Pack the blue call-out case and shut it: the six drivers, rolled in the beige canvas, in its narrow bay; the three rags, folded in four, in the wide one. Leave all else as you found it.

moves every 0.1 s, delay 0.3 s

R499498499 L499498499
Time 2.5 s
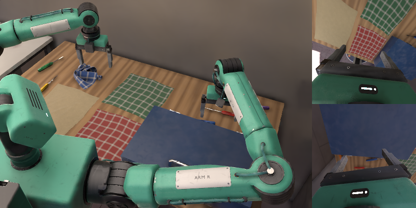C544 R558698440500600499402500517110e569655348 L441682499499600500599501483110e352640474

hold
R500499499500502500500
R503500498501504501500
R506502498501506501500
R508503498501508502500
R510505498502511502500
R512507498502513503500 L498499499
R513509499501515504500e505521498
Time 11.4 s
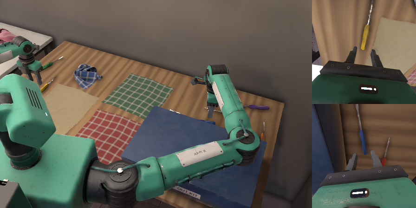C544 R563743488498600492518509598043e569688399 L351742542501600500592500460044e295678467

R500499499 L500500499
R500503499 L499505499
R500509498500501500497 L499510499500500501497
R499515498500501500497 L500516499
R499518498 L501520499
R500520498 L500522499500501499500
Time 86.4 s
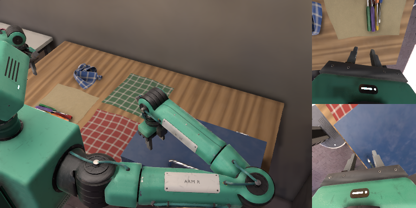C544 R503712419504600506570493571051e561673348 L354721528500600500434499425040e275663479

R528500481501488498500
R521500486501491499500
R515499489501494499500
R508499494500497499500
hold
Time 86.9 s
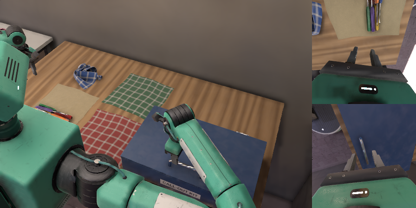C544 R522713406506599511548487587051e552668314 L354721528500600500434499425040e275663479

hold
R500498499
R500499499501500500497
R500505500
R500512501500499500495
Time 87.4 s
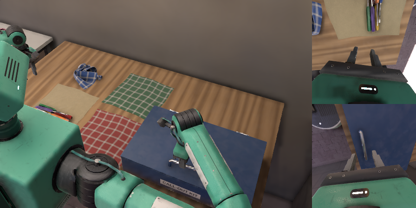C544 R526713404506599512543487589051e549666308 L354721528499600500434499425040e276663479

R500518502
R501523502500500500495
R501525502
R500524502
R500520502
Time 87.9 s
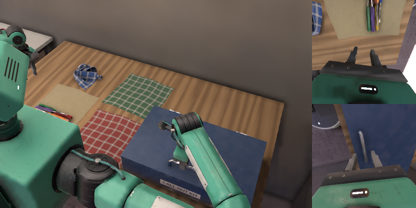C544 R527718404506599513542486590043e549666308 L354721528499600500434499425040e275663479

R500515502501500499500
R500507501
R499501500500500500497
hold
R500498499
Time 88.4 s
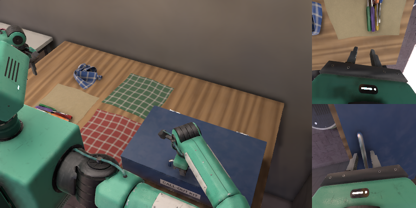C544 R527731406506599513543486589038e550667310 L354721528499600500434499425040e275663479

R500498499500500500474
hold
hold
R499499498
hold
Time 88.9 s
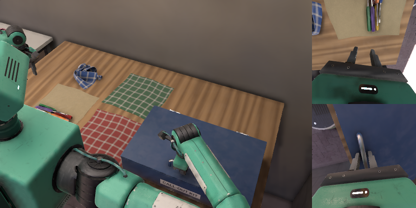C544 R527731406506599513543486589015e550667311 L354721528499600500434499425040e275663479

R499499498500500500497
hold
hold
R499499498500500500490
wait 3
R499497498
R499494498
R500491499
R500488499
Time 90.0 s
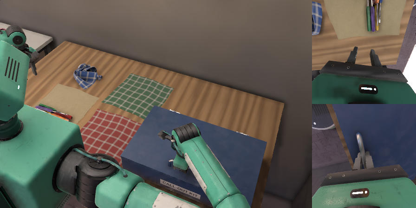C544 R527731406506599513543486589012e551667311 L354721528499600500434499425040e275663479

R500486500500500500500
R500483500
R501479502500500500500
R501477503499500500500
R502473504
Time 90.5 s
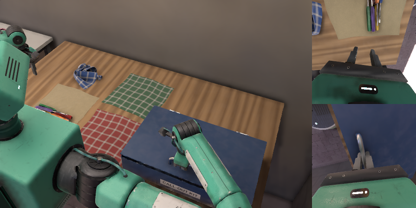C544 R527727407506599512543487589012e551667311 L354721528499600500434499425040e275663479

R503470505499500500500
R503469507
R504471508499499501500
R504474508
R504477507
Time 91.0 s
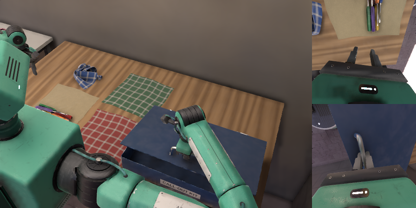C544 R529715410505599510543489590012e553668315 L354721528499600500434499425040e275663479

R503481506500500500500
R502485504
hold
hold
hold
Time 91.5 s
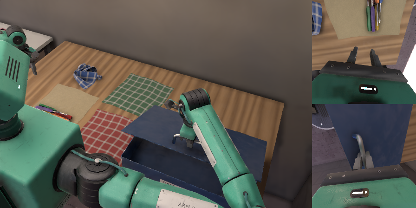C544 R531704415504600508543491590012e556669323 L354721528499600500434499425040e275663479

R502491503
R504485508499499500500
R506480512
R507478514500500500500
R508477517500500500500
